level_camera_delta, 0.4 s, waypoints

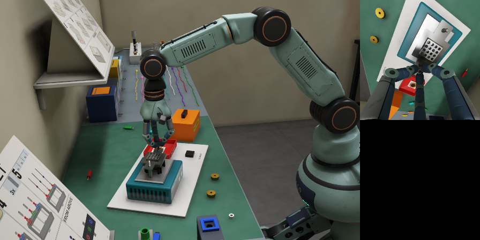R -91 521 966, 0 100 0, -97 0 23, 9, tips 0 -12 146, 11 6 146, -11 6 146. Base. Camera 1469, -2 42 91, 100 4 0

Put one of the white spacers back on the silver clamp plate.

R499510500500500500491t500507497i490495495m509496496 B500500500
